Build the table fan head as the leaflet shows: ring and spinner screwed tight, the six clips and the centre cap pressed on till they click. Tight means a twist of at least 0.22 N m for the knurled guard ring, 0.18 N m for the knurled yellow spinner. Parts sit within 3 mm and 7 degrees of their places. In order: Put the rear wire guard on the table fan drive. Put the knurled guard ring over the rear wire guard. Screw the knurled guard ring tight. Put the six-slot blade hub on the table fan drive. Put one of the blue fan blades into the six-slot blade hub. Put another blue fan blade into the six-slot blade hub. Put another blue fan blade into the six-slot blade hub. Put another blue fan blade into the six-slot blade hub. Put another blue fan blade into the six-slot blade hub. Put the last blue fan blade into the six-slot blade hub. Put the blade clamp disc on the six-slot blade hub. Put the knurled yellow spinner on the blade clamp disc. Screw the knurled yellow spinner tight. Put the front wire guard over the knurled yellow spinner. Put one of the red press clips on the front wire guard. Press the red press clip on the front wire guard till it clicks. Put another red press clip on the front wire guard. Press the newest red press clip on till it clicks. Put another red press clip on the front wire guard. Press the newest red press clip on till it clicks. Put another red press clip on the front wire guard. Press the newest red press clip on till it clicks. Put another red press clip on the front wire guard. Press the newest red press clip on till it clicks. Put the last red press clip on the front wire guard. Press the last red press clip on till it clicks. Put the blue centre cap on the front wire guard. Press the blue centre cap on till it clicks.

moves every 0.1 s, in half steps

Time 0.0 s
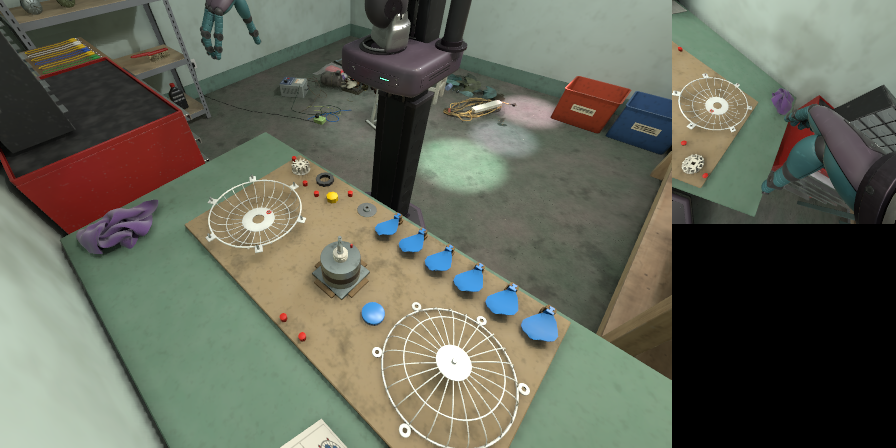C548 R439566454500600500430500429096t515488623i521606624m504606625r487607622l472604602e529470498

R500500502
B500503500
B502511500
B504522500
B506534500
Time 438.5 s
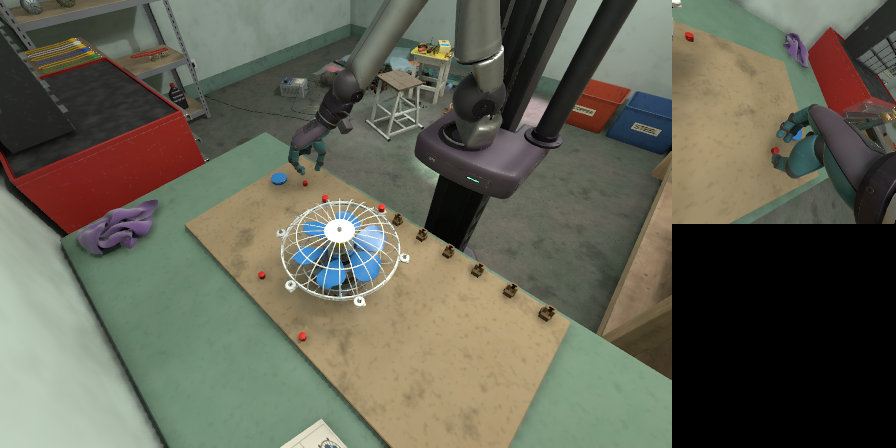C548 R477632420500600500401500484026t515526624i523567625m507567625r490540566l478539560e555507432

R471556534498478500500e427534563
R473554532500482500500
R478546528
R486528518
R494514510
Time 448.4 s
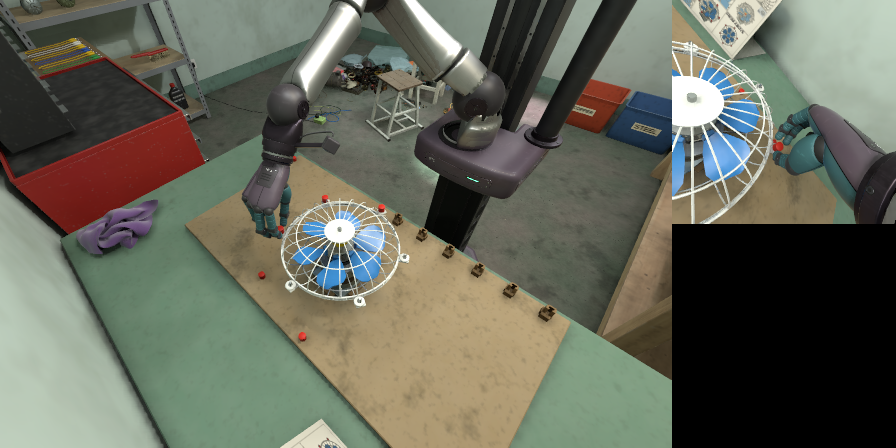C548 R466619356499600498457497410016t515531624i524562626m506562626r490541564l478539556e517539456

R508498508488500506500r500500502
R506498506490500506500l500500502
Rr500499501l501500502
hold
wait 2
Rt500505500i499494500m500494500
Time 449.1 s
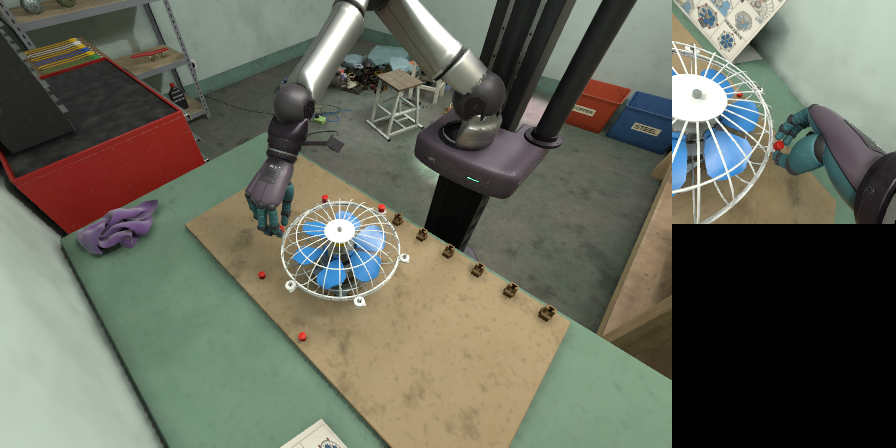C548 R467619357495600491457490410016t515531624i524562626m506562626r490540566l479539559e519539460

hold
Rt500505500i500494500m500494500
Rt500504500i500499499m500500499
Rt501509497i499494498m500494497r500500499l500500499
Rt502518493i498489496m499489495r500500497l500500497
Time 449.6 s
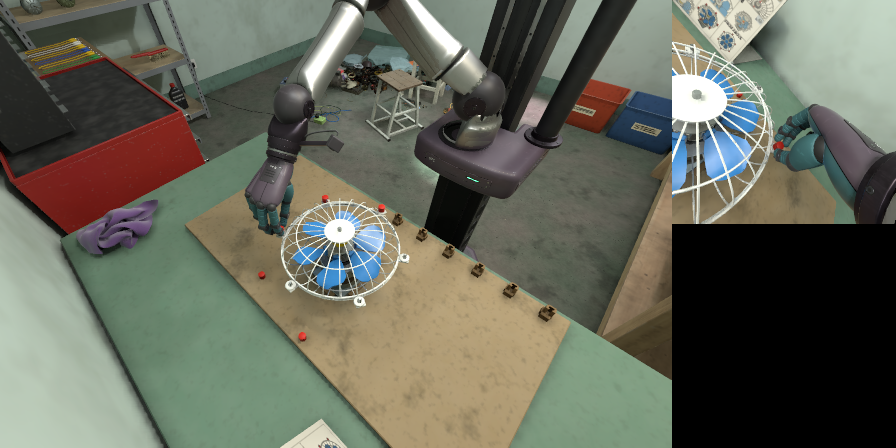C548 R467619357495600491457490410008t515536625i524559626m507558626r490540566l479539559e519539460

Rt503525488i497485494m499485492
Rt503524489i497485494m499486493r500500497l501500497
Rt503524490i496484494r500500497l501501498
Rl501501498
Rr500500497l500500498
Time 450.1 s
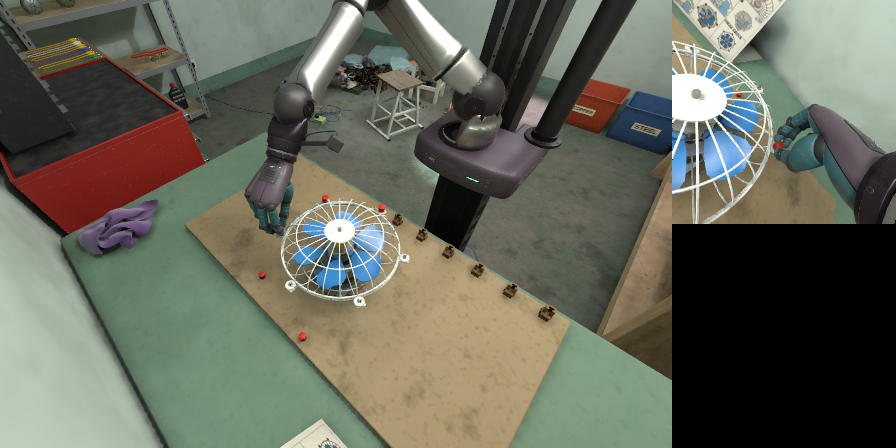C548 R467619357495600491457490410005t515537624i524558626m507556625r490540561l479540555e519539460

hold
Rr500501497l500500498
hold
R504500500
R504504500r499501498l500501499
R506510500
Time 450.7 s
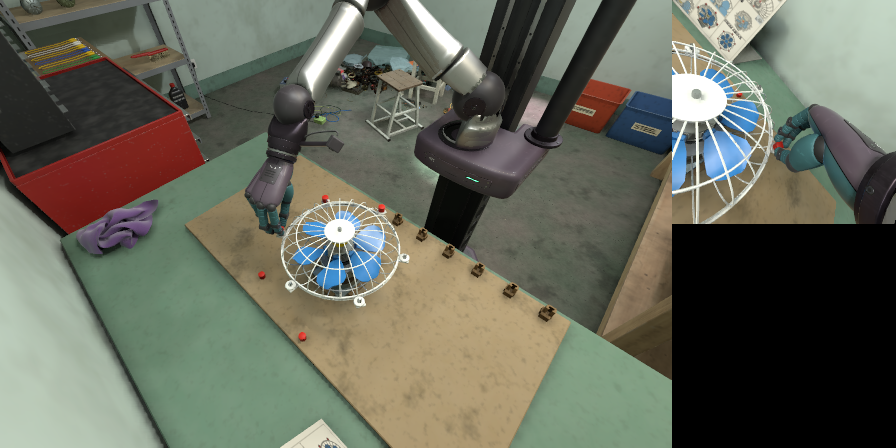C548 R467619357495600491457490410005t515537624i524558626m507556625r490541557l479541552e519539460

R506514502
R508518502500500498500r500502499l500501499
R506518502498500494500
R504518502498500490500
R504516502504500492500
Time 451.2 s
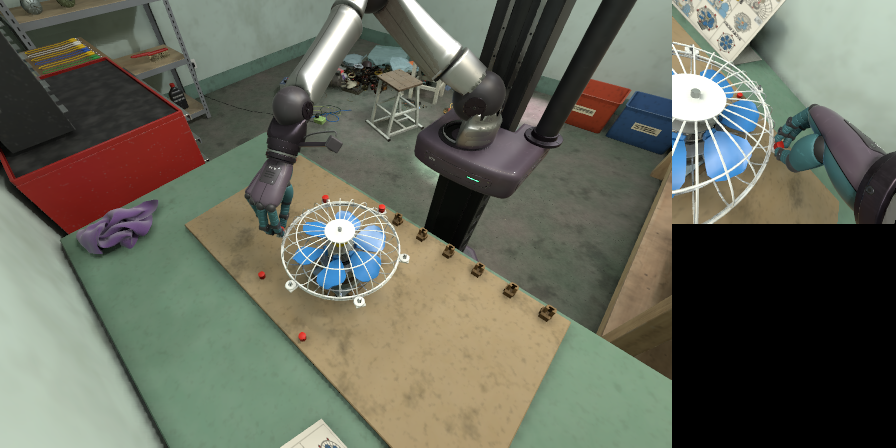C548 R467620357497599490457489410005t515537624i524558626m507556625r490543556l478542551e518540460

R506514498512500498500
R510514498512498508500
R512514500504498514500e514476486
R512516504492498510500e508500514
R508516506486500502500t505525489m499488494e497524532
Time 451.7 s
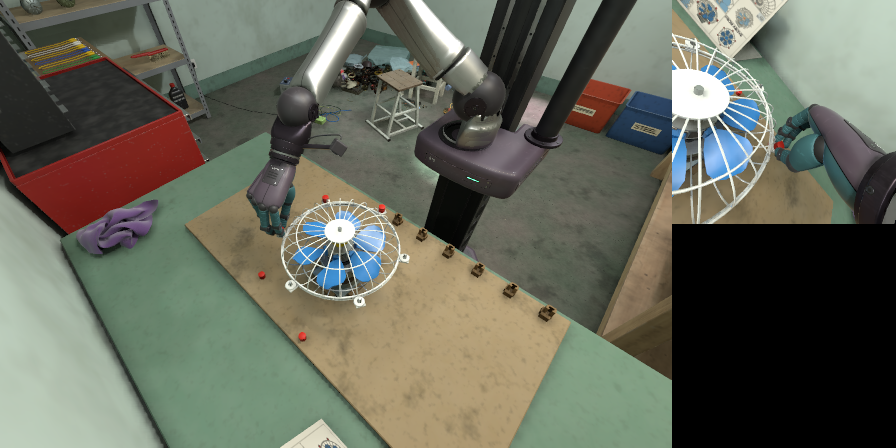C548 R467620357492599491458488410004t514537624i524558626m507556625r490543556l478542551e519537458

R506516504492500494500e490526522
R504512502502500492500t504524490i497485494m498487494e488516504
R504506498
R502498498506500496500
R502492498
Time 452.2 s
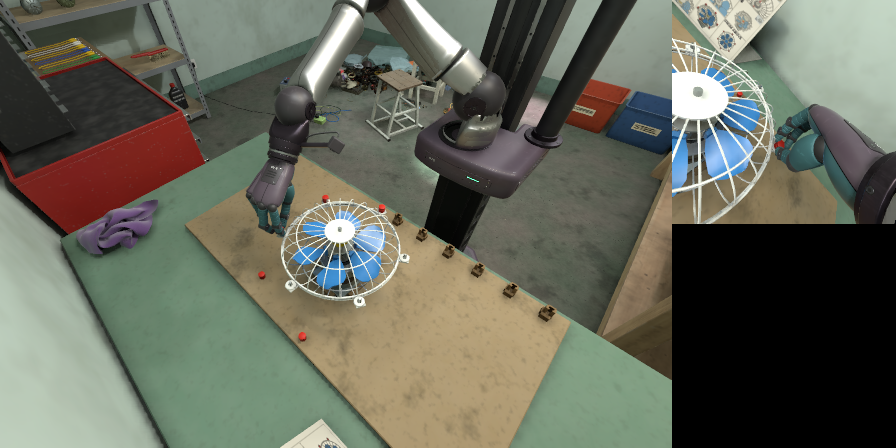C548 R467620357495599491457489410002t514539623i525558626m504554625r490543556l478542551e518540460

R500490498
hold
hold
Ri496484493m501491495
Rt503523489m501495497
